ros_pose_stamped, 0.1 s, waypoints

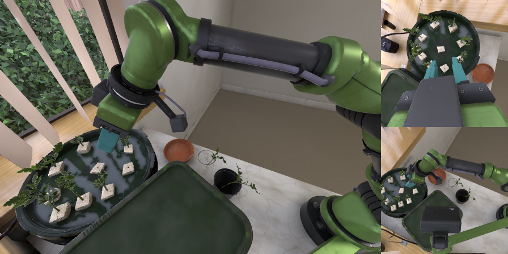R 299 555 1047, 23 53 -82, 92 -40 0, 38. Camera 58 471 1253, 69 -26 -67, -35 -94 0
pose: {position: {x: 0.2986, y: 0.5550, z: 1.0471}, orientation: {x: -0.799, y: -0.521, z: -0.252, w: 0.167}}
gripper: {position: 0.0381}

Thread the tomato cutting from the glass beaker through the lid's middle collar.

pose: {position: {x: 0.3217, y: 0.4978, z: 1.0540}, orientation: {x: -0.922, y: -0.296, z: -0.237, w: 0.084}}
